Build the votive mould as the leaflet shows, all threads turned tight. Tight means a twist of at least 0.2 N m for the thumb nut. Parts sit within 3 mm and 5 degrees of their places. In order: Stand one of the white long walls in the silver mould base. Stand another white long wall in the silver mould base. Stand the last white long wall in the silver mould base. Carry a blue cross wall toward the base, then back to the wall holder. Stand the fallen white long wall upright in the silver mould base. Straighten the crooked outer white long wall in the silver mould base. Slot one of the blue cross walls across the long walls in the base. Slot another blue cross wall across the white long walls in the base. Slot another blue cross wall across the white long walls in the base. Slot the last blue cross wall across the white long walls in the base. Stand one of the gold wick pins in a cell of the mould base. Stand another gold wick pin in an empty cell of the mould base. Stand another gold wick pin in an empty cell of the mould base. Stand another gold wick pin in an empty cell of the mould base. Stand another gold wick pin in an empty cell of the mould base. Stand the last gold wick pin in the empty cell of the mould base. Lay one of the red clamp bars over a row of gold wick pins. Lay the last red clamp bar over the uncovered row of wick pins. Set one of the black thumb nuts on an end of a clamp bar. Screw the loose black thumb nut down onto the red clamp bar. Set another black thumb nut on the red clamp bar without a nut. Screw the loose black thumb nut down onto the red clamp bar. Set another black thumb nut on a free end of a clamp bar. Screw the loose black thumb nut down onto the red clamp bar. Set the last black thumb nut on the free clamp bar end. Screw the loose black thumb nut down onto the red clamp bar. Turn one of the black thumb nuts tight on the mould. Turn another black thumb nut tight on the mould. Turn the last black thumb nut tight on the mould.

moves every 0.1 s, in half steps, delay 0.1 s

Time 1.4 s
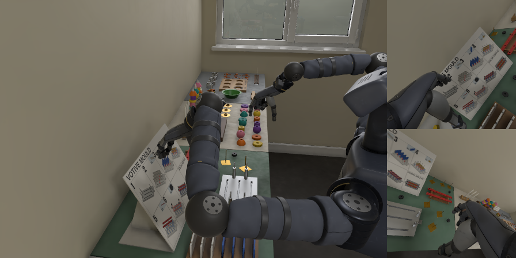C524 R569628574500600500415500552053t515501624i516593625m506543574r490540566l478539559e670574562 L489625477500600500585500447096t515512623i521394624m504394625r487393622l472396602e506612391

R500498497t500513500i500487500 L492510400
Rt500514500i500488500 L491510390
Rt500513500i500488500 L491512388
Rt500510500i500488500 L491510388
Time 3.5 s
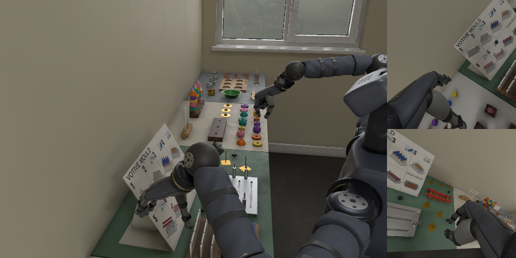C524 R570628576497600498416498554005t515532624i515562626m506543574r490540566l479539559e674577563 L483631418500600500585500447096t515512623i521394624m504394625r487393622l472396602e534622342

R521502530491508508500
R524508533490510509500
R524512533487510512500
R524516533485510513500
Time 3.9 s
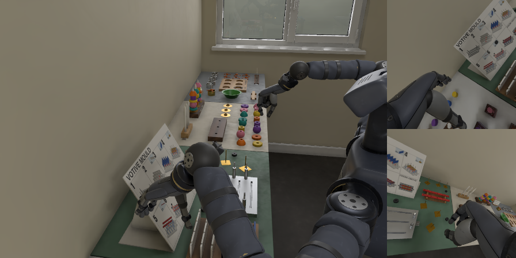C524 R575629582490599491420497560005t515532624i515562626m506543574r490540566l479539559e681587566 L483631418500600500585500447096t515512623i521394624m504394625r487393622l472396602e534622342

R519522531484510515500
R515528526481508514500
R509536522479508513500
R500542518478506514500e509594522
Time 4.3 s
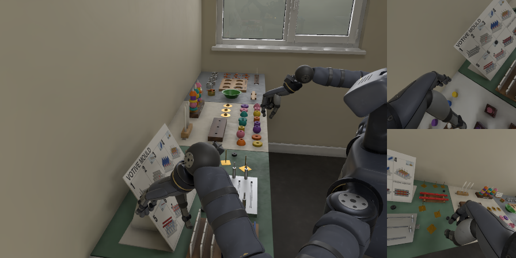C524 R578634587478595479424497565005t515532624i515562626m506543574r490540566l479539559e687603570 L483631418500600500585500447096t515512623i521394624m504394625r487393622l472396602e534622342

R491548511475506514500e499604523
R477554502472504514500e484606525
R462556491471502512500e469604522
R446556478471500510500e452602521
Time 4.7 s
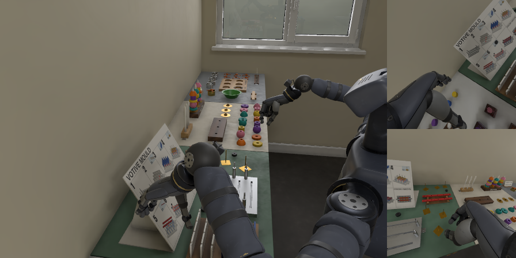C524 R574644588467587463427502568005t515532624i515562626m506543574r490540566l479539559e684626574 L483631418500600500585500447096t515512623i521394624m504394625r487393622l472396602e534622342

R430554463471496507500e432598520
R415550447473492506500e417590518
R403544431474488504500e404580513
R394534415479486500500e388566509
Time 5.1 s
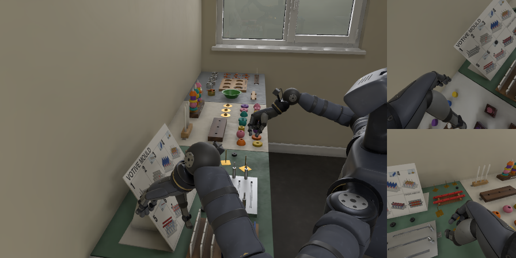C524 R558655579465575444424512564005t515532624i515562626m506543574r490540566l479539559e667645578 L483631418500600500585500447096t515512623i521394624m504394625r487393622l472396602e534622342

R390522397482482498500e376546506
R388510380489478497500e368528499
R393500368496476496500e364514492
R401492358502474493500e361496485
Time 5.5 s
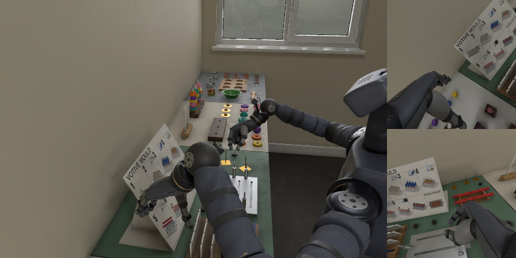C524 R535659556476569431416520550005t515532624i515562626m506543574r490540566l479539559e639652579 L483631418500600500585500447096t515512623i521394624m504394625r487393622l472396602e534622342

R412486353507474493500e362480478
R422482352514474495500e369466470
R436482353520476495500e375454462
R449482358524478494500e385444455
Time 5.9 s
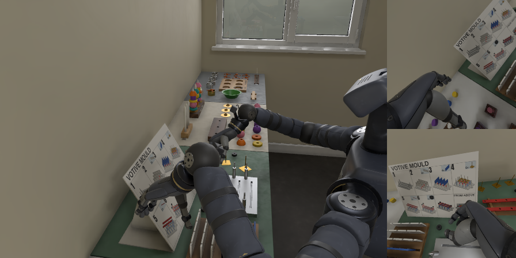C524 R517657525493574433409522534005t515532624i515562626m506543574r490540566l479539559e610646573 L483631418500600500585500447096t515512623i521394624m504394625r487393622l472396602e534622342

R458486366529480496500e397440450
R468488376531482499500e404432443
R478492388533484500500e418430441
R484494401534486502500e429428438
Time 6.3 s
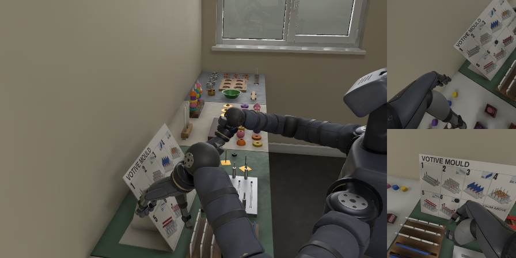C524 R508654498504587451405519525005t515532624i515562626m506543574r490540566l479539559e589632561 L483632418500600500585500447096t515512623i521394624m504394625r487393622l472396602e534622342

R488496414532488503500e441432437
R491500427534490505500e450438438
R494500439532492506500e458442438
R494502449529494506500e468450446 Le504498499
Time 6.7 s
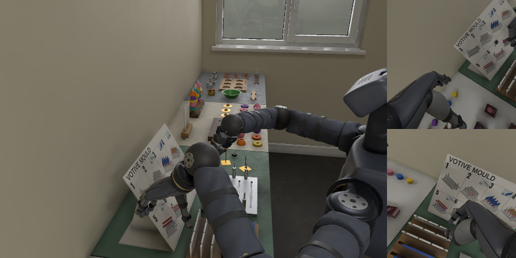C524 R506654481506596474403511520005t515532624i515562626m506543574r490540566l479539559e578618548 L483631418500600500585500447096t515512623i521394624m504394625r487393622l472396602e534622342

R495502459525496507500e475456450
R498500467522496507500e481464458
R499502474518498505500e487470464
R498500483515498505500e490476471
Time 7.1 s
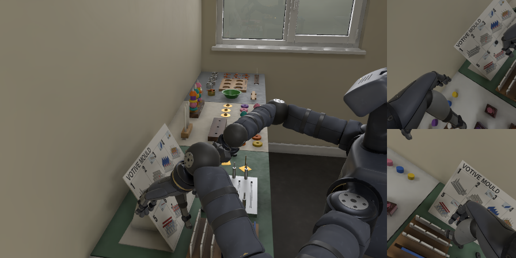C524 R505655473502600493402503518005t515532624i515562626m506543574r490540566l479539559e573610539 L483631418500600500585500447096t515512623i521394624m504394625r487393622l472396602e534621342

R498500489511498503500e494480478
R500500494507500502500e497490487
R500500497
hold
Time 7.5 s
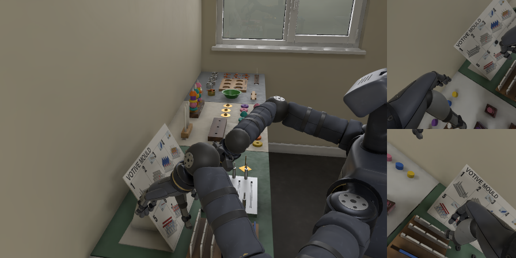C524 R504655471500600500402500518005t515532624i515562626m506543574r490540566l479539559e572607536 L483631418500600500585500447096t515512623i521394624m504394625r487393622l472396602e534622342

hold
hold
R499510501
R496526501
R489552502
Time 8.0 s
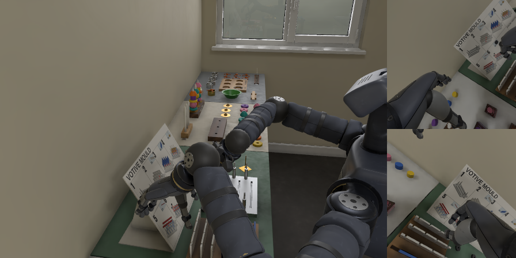C524 R504657471500600500402500518005t515532624i515562626m506543574r490540566l479539559e572609536 L483631418500600500585500447096t515512623i521394624m504394625r487393622l472396602e534622342

R481574503
R481584503e492566500
R484580503e493568498
R490560501e497556500
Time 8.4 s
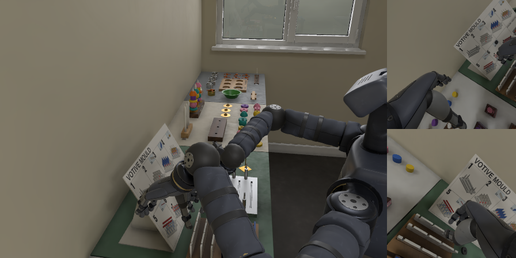C524 R500672472501600500402501518005t515532624i515562626m506543574r490540566l479539559e570621535 L483631418500600500585500447096t515512623i521394624m504394625r487393622l472396602e534622342

R496538501e500536500
R500518500e501518501
Re500506500
hold
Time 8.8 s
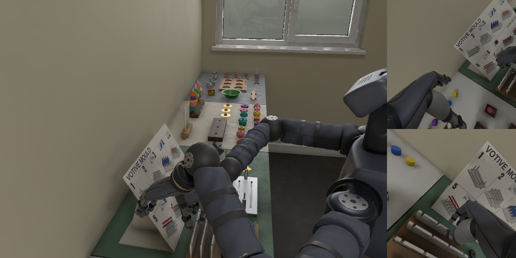C524 R499679472500600500402500518005t515532624i515562626m506543574r490540566l479539559e570626535 L483631418500600500585500447096t515512623i521394624m504394625r487393622l472396602e534621342

hold
R500510500500498500500
R500520500t500505500i500495500e503524503
R500528503t500506500i501494500e503528503
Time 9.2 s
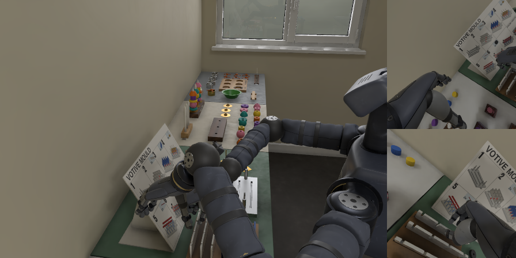C524 R499681472500600500401500517005t515532624i515562626m506543574r490540566l479539559e570628535 L483631418500600500585500447096t515512623i521394624m504394625r487393622l472396602e534621342

R500526503i501494500e500522497
R500516500t500505500i501494500
Rt500505500i501494500
Rt500502499i500496498
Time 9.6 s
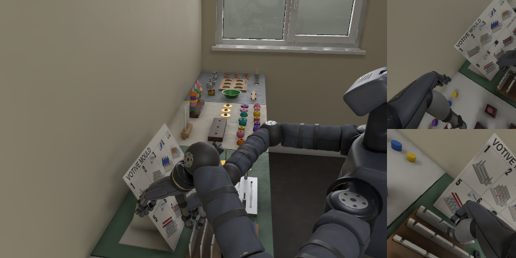C524 R499685472500600500401500517000t515538625i516556627m506543574r490540566l479539559e570631535 L483631418500600500585500447096t515512623i521394624m504394625r487393622l472396602e534621341

Rt501506498i501493497m500500498r500500498l500501499
R500498500t501507497i501493497m500500497r500500497l500500497
R501486501t501508498i501492498m500500497
R501472501m500500497r500500497l501500497
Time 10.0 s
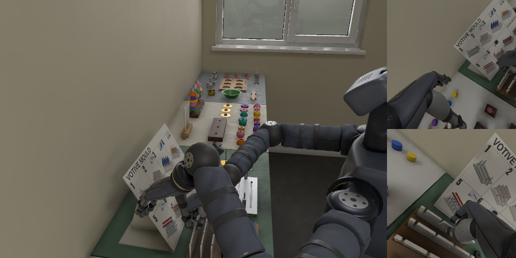C524 R499685472500600500401500517000t515539624i516554626m506543572r490540564l479539557e570631535 L483631418500600500585500447096t515512623i521394624m504394625r487393622l472396602e534621341

R500466500m500500497r500500497
R500468500
R500480500m500500497r500500497l500501498
hold
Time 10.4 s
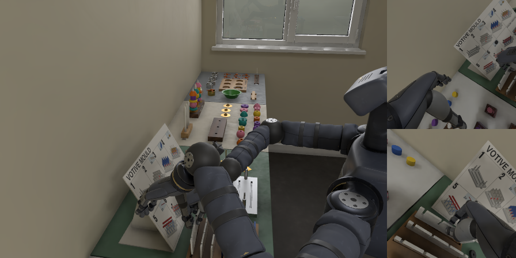C524 R499678472500600500401500517000t515539625i516554626m506543569r490540561l479539555e570628535 L483631418500600500585500447096t515512623i521394624m504394625r487393622l472396602e534621341

hold
Rm500501498r500501499l500501499
R500496500
R501486501
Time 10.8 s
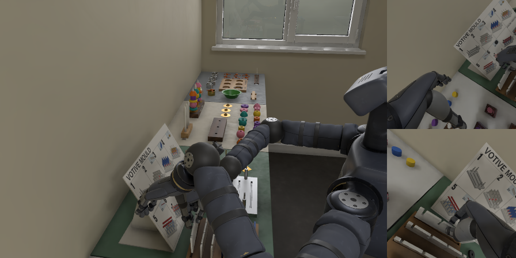C524 R499678472500600500401500517000t515539625i516554626m506544566r490541559l479541553e570628535 L483631418500600500585500447096t515512623i521394624m504394625r487393622l472396602e534621341

R504472504r500501499
R511458522
R519452542501502501500e520470541 Le500502500
R531460571e536476567
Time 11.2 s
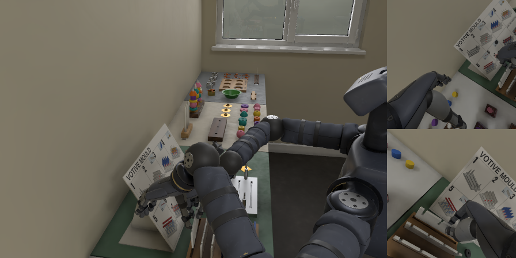C524 R501671475500600500401500517000t515539625i516554626m506545566r490542558l479541553e572623540 L483631418500600500585500447096t515512623i521394624m504394625r487393622l472396602e534621341

R541474592500502503500e550486584 Le500504503
R547488600e563496591
R548496602500502500500e567500585 Le499504501
R548500602501502501500e573504579
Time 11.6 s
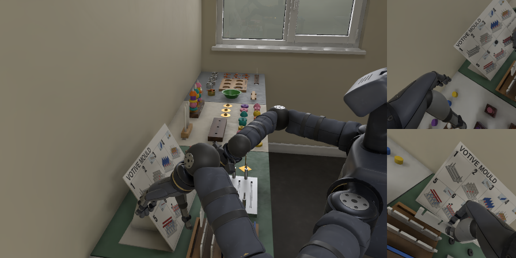C524 R509666494498600500402498519000t515539625i516554626m506545566r490542558l479541553e585622557 L483631418500600500585500447096t515512623i521394624m504394625r487393622l472396602e534620341

R548506602e579506574
R545506602e584508570
R546510603500502500500e588508563 Le501498499
R547514600e590512556
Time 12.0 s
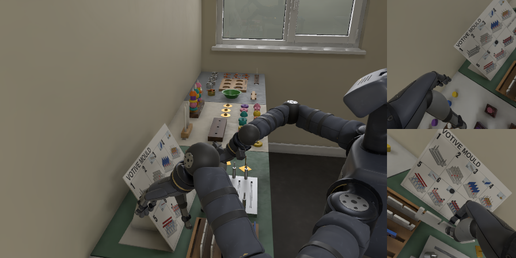C524 R520668516497600501402497519000t515539625i516554626m506545566r490542558l479541553e603623572 L482631418500600500585500447096t515512623i521394624m504394625r487393622l472396602e534621341

R545520596501502501500e594514548
R538522582e579514534
R530526564e565514525
R518528538500502500500e539514514
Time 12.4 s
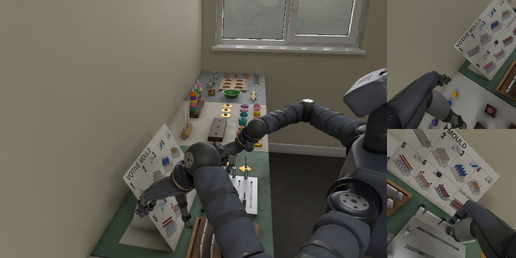C524 R529672535496600501402495521000t515539625i516554626m506545566r490542558l479541553e620627580 L483631418500600500585500447096t515512623i521394624m504394625r487393622l472396602e534621341

R506526516e515508505
R501518501
hold
hold
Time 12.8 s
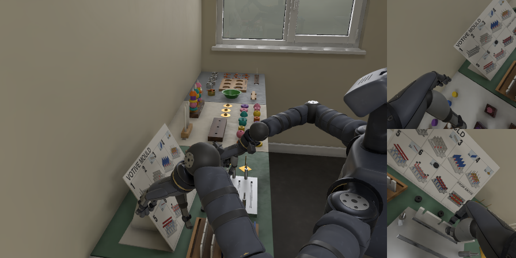C524 R530677538496600501402495521000t515539625i516554626m506545566r490542558l479541553e622628581 L482631418500600500585500447096t515512623i521394624m504394625r487393622l472396602e534621342

hold
R500504500
R499512499501500499500
R499516499
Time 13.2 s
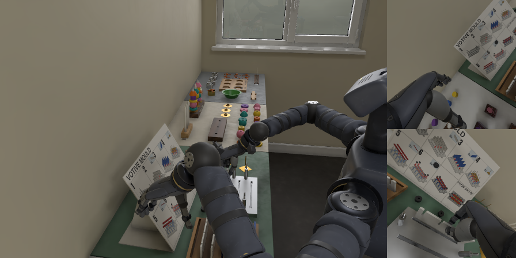C524 R531677538496600501402495522000t515539625i516554626m506545566r490542558l479541553e622628580 L483631418500600500585500447096t515512623i521394624m504394625r487393622l472396602e534621342

R499518499503498500500
R501516499
R501512499503500500500
R500510500
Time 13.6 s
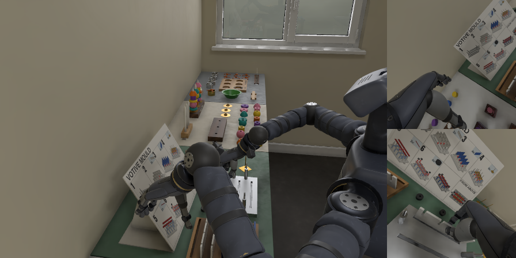C524 R530681538496600503402495521000t515539625i516554626m506545566r490542558l479541553e621630580 L483631418500600500585500447096t515512623i521394624m504394625r487393622l472396602e534621342

R499508499
R500506500
R500504500497500500500
R500504500
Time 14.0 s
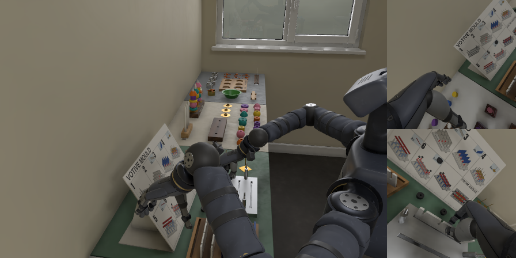C524 R530682538496600503402495521000t515539625i516554626m506545566r490542558l479541553e621631580 L483631418500600500585500447096t515512623i521394624m504394625r487393622l472396602e534621342

R500502500497500500500
R500504500496500501500
R501506501
R501506501
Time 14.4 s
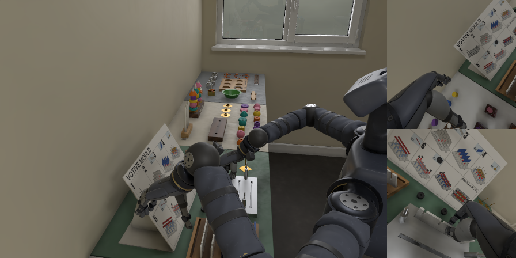C524 R530683538496600501402496521000t515539625i516554626m506545566r490542558l479541553e622632580 L483631418500600500585500447096t515512623i521394624m504394625r487393622l472396602e534621342

R501506501
hold
hold
hold
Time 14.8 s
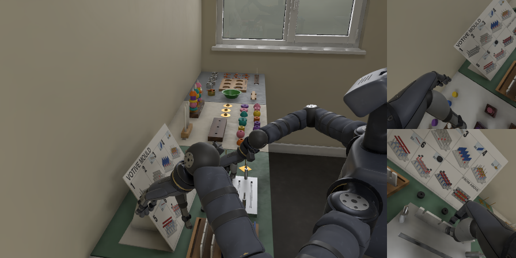C524 R530684538496600501402496521000t515539625i516554626m506545566r490542558l479541553e622632580 L483631418500600500585500447096t515512623i521394624m504394625r487393622l472396602e534621342

Rt501504499i501496499
Rt499500500i500499500
Rt500498500i500501500
Rt500497500i500502500
Rt500496500i499505500
Rt500493499i498513500m500500502r500500502l500500502
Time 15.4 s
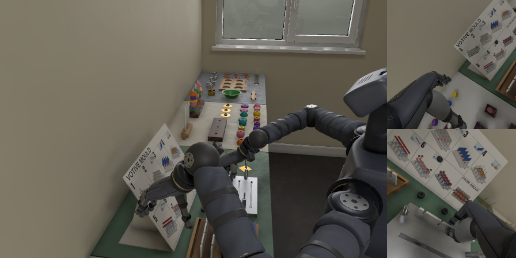C524 R530684538496600501402496521000t515535625i516553626m506544565r490542558l479541553e622632580 L483631418500600500585500447096t515512623i521394624m504394625r487393622l472396602e534621342

Rt500491499i498516498m500499505l500498503
Rt500495499i499509498m500500503
Ri500503499m500500502r500500502l501499503
Ri500498500m500500502l501499503
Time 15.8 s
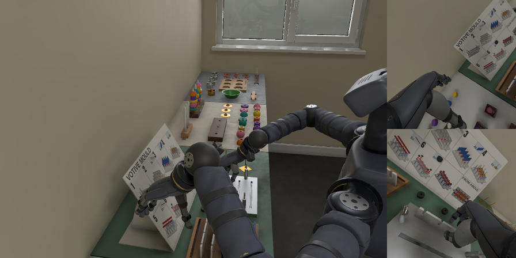C524 R530684538496600501402496521013t514528624i515567625m506544569r490542560l478539556e622632580 L483631418500600500585500447096t515512623i521394624m504394625r487393622l472396602e534621342

Ri500498500m500500502r500500502l500500502
Rm500500502r500500502l500500502
R501492499m500500502
R501480499m500500502r500500502
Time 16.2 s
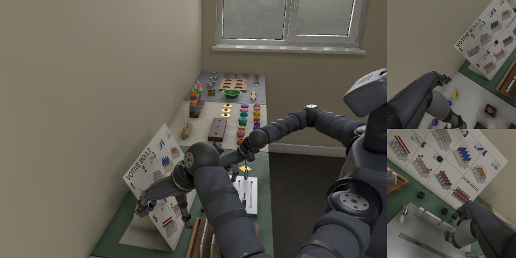C524 R530684538496600501402496521012t515528624i515565625m506544571r490541563l479539558e622632580 L483631418500600500585500447096t515512623i521394624m504394625r487393622l472396602e534621342

R499468499t500503500i500496500m500500503r500499503l500500501
R499460496
R493460480t500503500
R486470454499498499500t501503500i501497499m500500499r500500499l500500499e458480486
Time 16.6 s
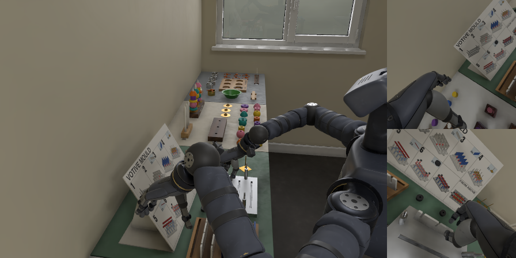C524 R530677537496600501402496521007t515530624i515562625m506544574r490541566l478539560e621629580 L483631418500600500585500447096t515512623i521394624m504394625r487393622l472396602e534621342

R476482428t500501500i500499500m499500500r499500500l501500500 Le501500499
R468488410t500501500i500497500m500500499
R466490402t500504499i500495499m500500497r500500497l501501498
R468496398500498497500t500501500i500499500m500500501r501500500l500501500
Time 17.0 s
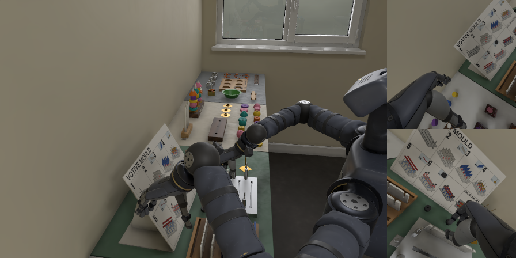C524 R524673521496600500402496520004t515532624i516560625m506544573r490540566l479539559e605626573 L483631418500600500585500447096t515512623i521394624m504394625r487393622l472396602e534621342

R466496399t500499501i499503501r500500501l500500501
R468498400i499504501m500500502
R468500400499498499500e423496429
R468500400i500501500e429492426
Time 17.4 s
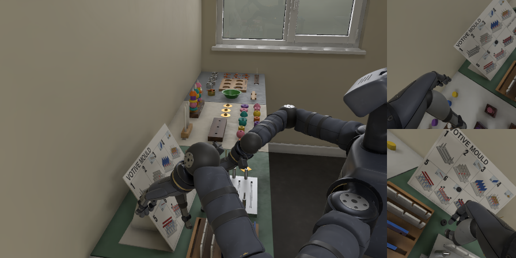C524 R517673500498600500402498519005t515532625i515561626m506544574r490540566l479539560e587626560 L483631418500600500585500447096t515512623i521394624m504394625r487393622l472396602e534621342

R468502400501498499500
R468506400
R470510412
R479516431499500499500
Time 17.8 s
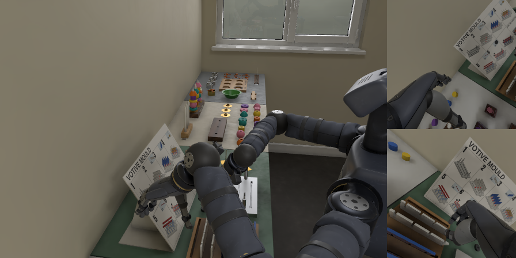C524 R510674479499600501402499518006t515532625i516561626m506544574r490540566l479539560e574627543 L483631418500600500585500447096t515512623i521394624m504394625r487393622l472396602e534621342

R487522455
R494524481
R497518497e500504500
R500510500
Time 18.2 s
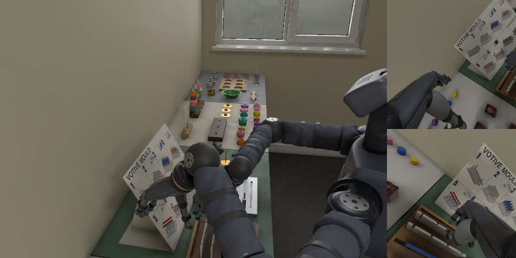C524 R507678471500600500402500518006t515532625i516561626m506544574r490540566l479539560e571629537 L483631418500600500585500447096t515512623i521394624m504394625r487393622l472396602e534622342

hold
hold
R501498501
hold
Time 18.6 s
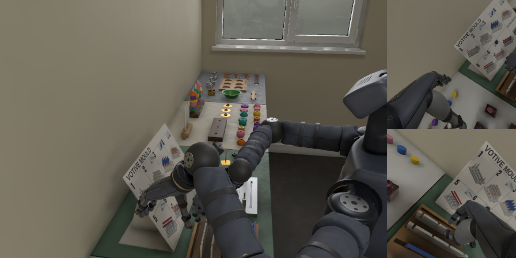C524 R507679471500600500402500518006t515532625i516561626m506544574r490540566l479539560e571629537 L483631418500600500585500447096t515512623i521394624m504394625r487393622l472396602e534622342

hold
R501498501
hold
hold
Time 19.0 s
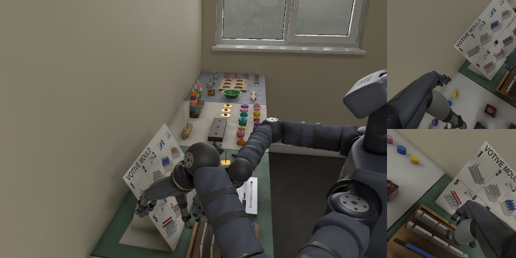C524 R507679471500600500402500518006t515532625i516561626m506544574r490540566l479539560e571629538 L483631418500600500585500447096t515512623i521394624m504394625r487393622l472396602e534622342

hold
R499506501500498500500
R500514500
R500522500
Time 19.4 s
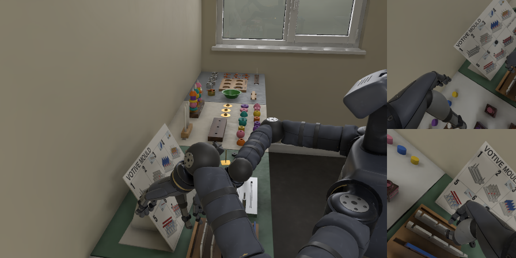C524 R507680471500600500402500517006t515532625i516561626m506544574r490540566l479539560e571630538 L483631418500600500585500447096t515512623i521394624m504394625r487393622l472396602e534622342

R500524500t500506500i500496500
R500522500i500495500
R500516500t500506500i501494500
R500508500t500506500i501494500
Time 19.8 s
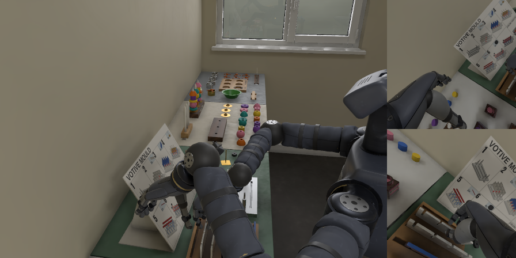C524 R507684471500600500402500517000t515537625i516558626m506544574r490540566l479539560e572632538 L483631418500600500585500447096t515512623i521394624m504394625r487393622l472396602e534622342

Rt500506500i501494500
Rt500503499i500497499
Rt501507497i501493497m500500497r500500498l500500498
R500500500r500500497l501500497
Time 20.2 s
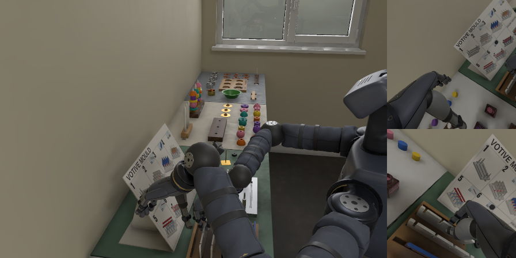C524 R507685471500600500402500517000t515539625i516555626m506544574r490540566l479539560e572632538 L483631418500600500585500447096t515512623i521394624m504394625r487393622l472396602e534622342

R500488500t501509497i502491497m500500497
R500472500m500500497r500500497l501500497
R500464500
R501468499m500500497r500500497l500500498
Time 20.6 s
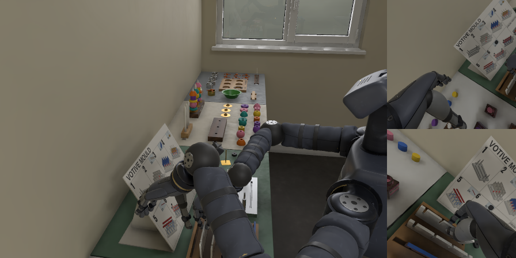C524 R507681471500600500402500517000t515539625i517555626m506544570r490540562l479539556e571630538 L483631418500600500585500447096t515512623i521394624m504394625r487393622l472396602e534622342

R503480500
Rm500500497r500501498l500501498
hold
hold
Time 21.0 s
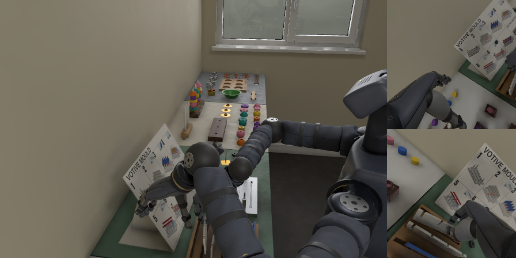C524 R507678471500600500402500517000t515539625i517555626m506544567r490541560l479540554e571629538 L483631418500600500585500447096t515512623i521394624m504394625r487393622l472396602e534622342

Rr500501498l500501499
hold
R499500499
hold
